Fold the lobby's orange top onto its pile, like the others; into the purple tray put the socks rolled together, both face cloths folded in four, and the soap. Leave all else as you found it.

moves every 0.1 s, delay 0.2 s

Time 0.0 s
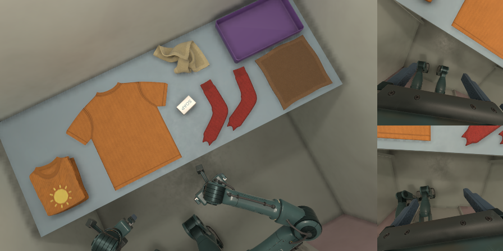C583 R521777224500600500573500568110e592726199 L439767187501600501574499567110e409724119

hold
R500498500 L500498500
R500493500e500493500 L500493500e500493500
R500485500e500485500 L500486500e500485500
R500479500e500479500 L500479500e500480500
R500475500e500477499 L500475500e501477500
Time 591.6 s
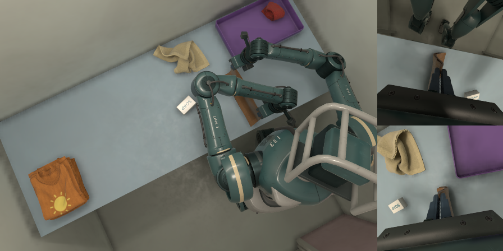C583 R553793353474596504587522544005e640757339 L580792299480597490413478457005e519726312

R516518508498500505500 L516518508498500504500
R516518508498500505500 L516518508498500504500
R516518508498500504500 L516518508498500504500
R516518508498500504500e520507494 L516518508498500504500
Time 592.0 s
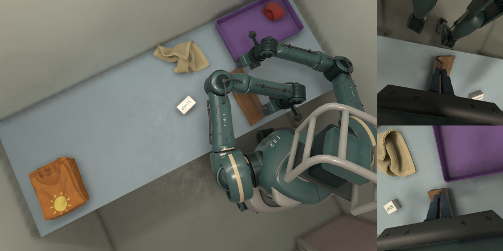C583 R560801357467594501585530543005e650762336 L587800303473595487415470458005e530731313

R515519509498501504500 L516518508499500504500
R514518508498501504500 L514517508499500503500
R513516506498500503500 L512516507499500503500
R510512505499500502500 L510512505
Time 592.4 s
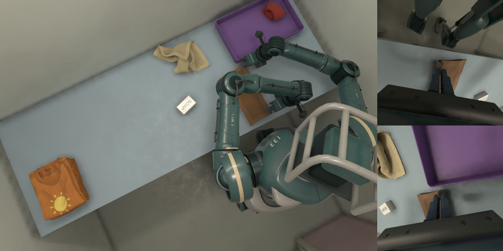C583 R567809360461592498584536541005e658766333 L594808306467593484417463458005e541737313

R507508504 L507508503500500501500
R504504502 L503504502
L501502501
hold
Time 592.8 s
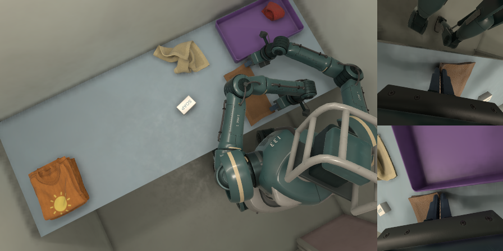C583 R571814362459591497583539541005e661768332 L598812308465592483418461459005e546740312

hold
R500499500500499500535 L501498500500500500535
R500497501 L502497500
R500496501 L502496501500500499500
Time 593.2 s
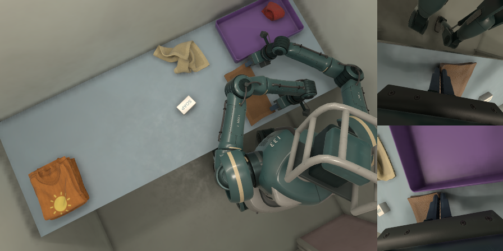C583 R571814362459591497582539541008e661768332 L598812309465592483418461459009e546740312

R500496500500500499500 L501496501
R500496500 L501496501
R501496501 L501496501500500499500
hold
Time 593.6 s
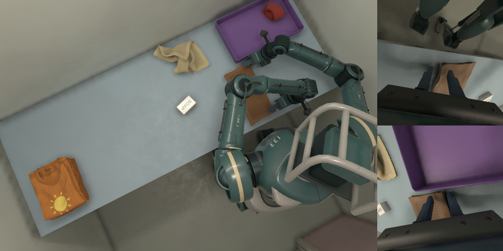C583 R571812363460591497583538542040e661767332 L599811309466592483417462459040e546739312

hold
hold
R502488500502500499510 L498490498502498497510e491489502
R505478501503499498500 L495481497504496494500
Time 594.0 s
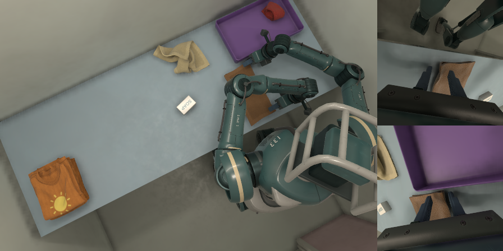C583 R572811363460591497583538542040e661766333 L599810309467593483417462459040e545738312

R506479500505495497500 L490481496505492493500
R506487499506490497500 L487486494504489493500
R506492498506486496500 L483490494503486493500
R505493497506485496500 L482492494502485493500
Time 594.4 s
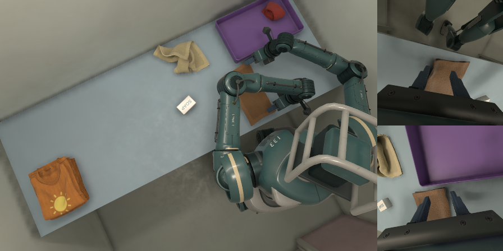C583 R574803363463593500580532550050e662762334 L595803307477596486419474447050e534733313

R504494497506485496500 L480494494502485493500
R505494498506485495500 L479495494502485494500
R505496497506485495500 L479495495502485494500
R504496496506485496500 L479496496502485493500
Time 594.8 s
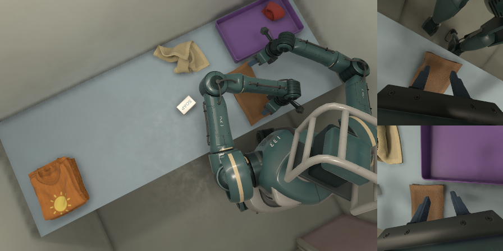C583 R576801362469595501568522570050e662759336 L586800305491599486431484429050e518731312

R505497496506486496500 L480497497502485493500
R505498496506486496500 L481498498502485494500
R504498496506485495500e500490503 L483498500502485494500
R504499495506485495500e501492502 L485498502502485493500
